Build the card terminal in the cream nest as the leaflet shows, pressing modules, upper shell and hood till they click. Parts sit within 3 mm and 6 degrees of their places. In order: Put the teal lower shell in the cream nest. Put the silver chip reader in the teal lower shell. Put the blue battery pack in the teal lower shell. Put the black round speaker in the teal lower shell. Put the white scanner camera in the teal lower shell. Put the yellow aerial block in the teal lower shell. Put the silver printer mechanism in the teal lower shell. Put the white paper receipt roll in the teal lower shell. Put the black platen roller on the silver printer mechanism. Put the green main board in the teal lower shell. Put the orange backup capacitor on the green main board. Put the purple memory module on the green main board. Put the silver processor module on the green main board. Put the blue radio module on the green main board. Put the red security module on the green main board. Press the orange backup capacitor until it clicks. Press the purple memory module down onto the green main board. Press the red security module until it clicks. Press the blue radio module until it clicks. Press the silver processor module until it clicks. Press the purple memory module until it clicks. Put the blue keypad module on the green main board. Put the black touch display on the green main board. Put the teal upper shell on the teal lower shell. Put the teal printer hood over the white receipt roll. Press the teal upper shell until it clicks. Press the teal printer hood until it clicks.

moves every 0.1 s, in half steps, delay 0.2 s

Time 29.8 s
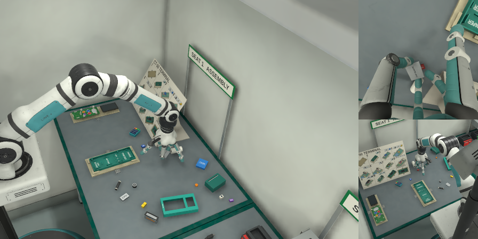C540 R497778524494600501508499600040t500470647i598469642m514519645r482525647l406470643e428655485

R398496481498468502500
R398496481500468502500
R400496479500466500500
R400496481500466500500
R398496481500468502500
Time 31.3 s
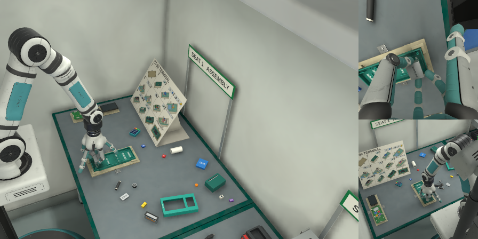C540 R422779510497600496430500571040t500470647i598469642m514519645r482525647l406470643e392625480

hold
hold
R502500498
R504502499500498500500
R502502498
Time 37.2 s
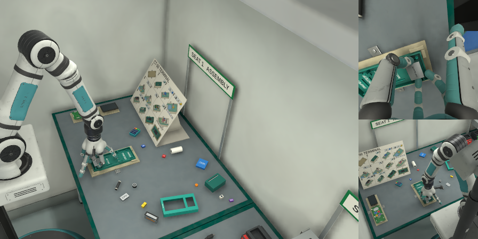C540 R421786510495600496428499569040t500470647i598469642m514519645r482525647l406470643e396629484

hold
R500496498
R500490498
R498484498
R498480498
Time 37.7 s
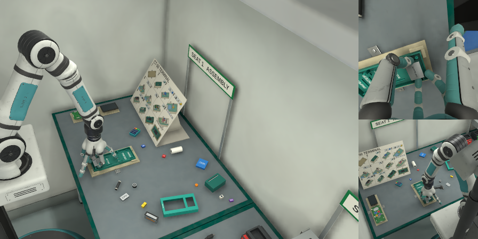C540 R421785510495600496428499569040t500470647i598469642m514519645r482525647l406470643e396629484

R500482498
R501484496
hold
R498496498
hold
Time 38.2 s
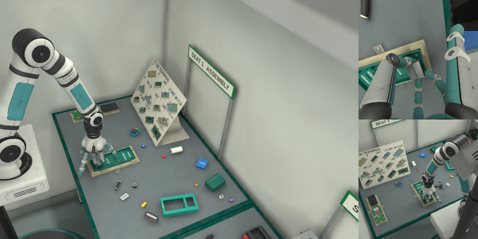C540 R421781510495600496428499569040t500470647i598469642m514519645r482525647l406470643e394627481

hold
R500500498
R500502498500502498500
R498508498
R498514498
R498518498
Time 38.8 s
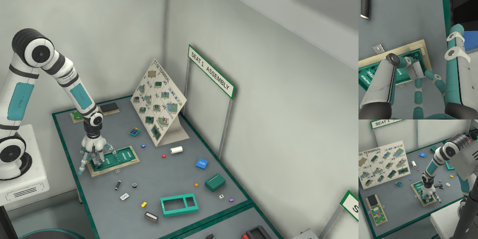C540 R421781510495600496428500569040t500470647i598469642m514519645r482525647l406470643e394627481

R500516498
R500510498
R498506498
hold
R500504498
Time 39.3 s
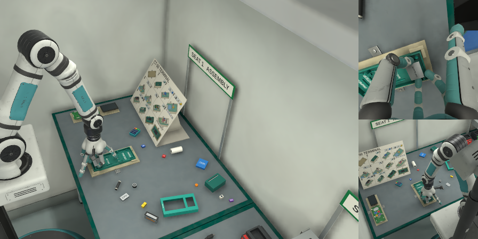C540 R421786510496600496428500570040t500470647i598469642m514519645r482525647l406470643e396629484

hold
hold
R503502496t500506497m501502502r503492497l500499499
R505502495
hold
hold
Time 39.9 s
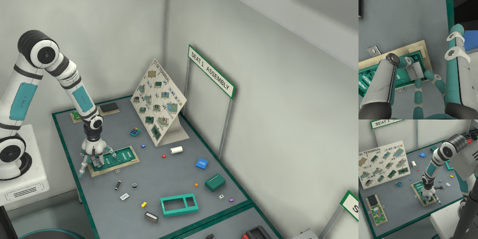C540 R421786510496600496428500570040t500471647i598469642m514519644r482525647l407470643e396629484

hold
R500506498
hold
R502508498
R502510498
R502510498
R502512498
Rm502502503
R503510496501500496500m500501502r504494498
hold
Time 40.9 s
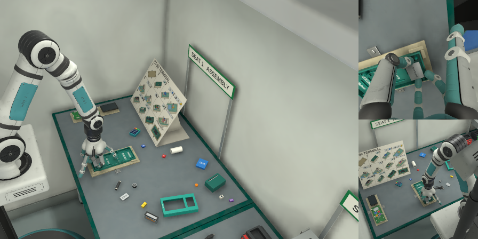C540 R421786510495600496428499570039t500471646i598469642m513518643r482525647l406469643e397630485

hold
R502506498
R502500498t500504499i505498496m501502503r503495498l498500500
R502496498t500503499i506498495r502495498l497499499
R500492498i507497495m501502502l496499498
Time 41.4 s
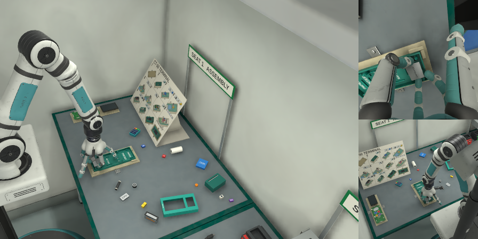C540 R421786510496600497428499570039t500471646i598469642m513518643r482526647l406469643e397629484

R498492498t500503499i508497494r501495498l496499497
R498492498l495499497
Ri505499496m501501500l495499497
Rr501496499l496499497
Rt500503499i504499497l497499498
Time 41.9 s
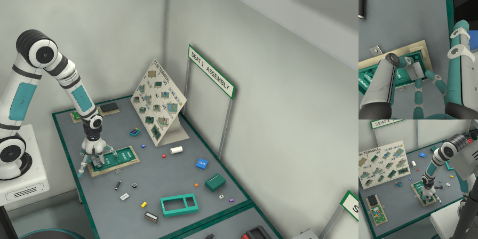C540 R421785510497600496428500570041t500470646i603466638m514520645r482526647l401468640e395628483

hold
R500498498500500502500i504499497l498499499
R500498498497500506500
R500500498497500510500l499499499
R502500498499498508500i501499499l497499497
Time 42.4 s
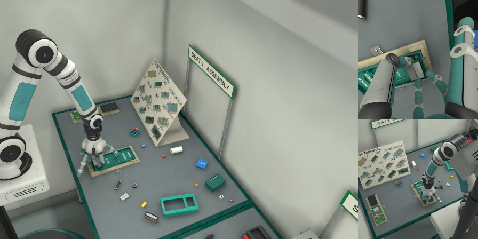C540 R421784510495600496428500570042t500470646i607465634m515521645r482526647l395466636e395628483

R500500498499500506500
R498500498l499500499
R498502498500500500500
R500504498
R500504498
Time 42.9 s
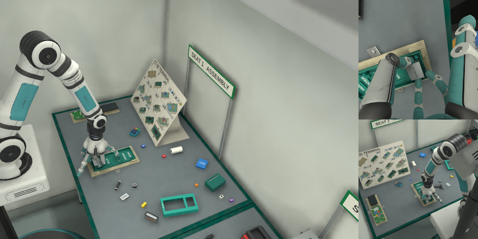C540 R421785510490599494428497570042t500470646i608465633m515521645r482526647l393465634e397630484

R500504498
R498504498
hold
hold
R501504496
hold
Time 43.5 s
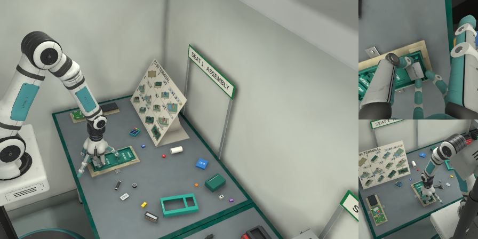C540 R421786510490599494428497569042t500470646i608465633m515521645r482526647l394466635e398630485

R500504498
R500506498m501501502r502497499l501500501
hold
hold
Rt500501500m500501501r501498500
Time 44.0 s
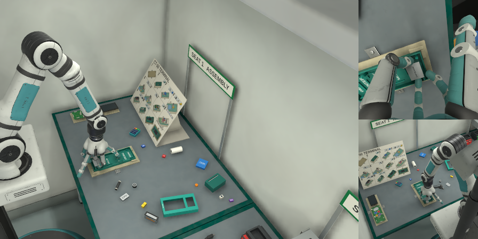C540 R422786510490599494428496569042t500470647i608465633m516521645r482526647l394465635e399631485

Rt500499500m499500500r500499500l499500499
Rm500501500r499500500
Rm501501500r499501500
R501502496
R501500496
R501498496r498501500
